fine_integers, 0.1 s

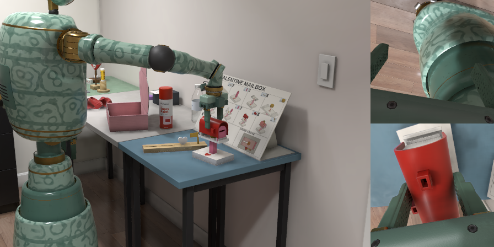R 523 -428 924, 0 -1 -100, 99 11 0, 53. L 140 158 703, 0 0 -100, 0 -100 0, 110. Base. Camera -628 -1951 1484, 53 80 -28, 83 -55 0
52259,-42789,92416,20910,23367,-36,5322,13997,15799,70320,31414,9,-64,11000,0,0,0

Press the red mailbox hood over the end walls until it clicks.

52152,-42831,91872,20901,23365,-43,4323,13983,15791,70342,31413,9,-61,11000,7,11,0
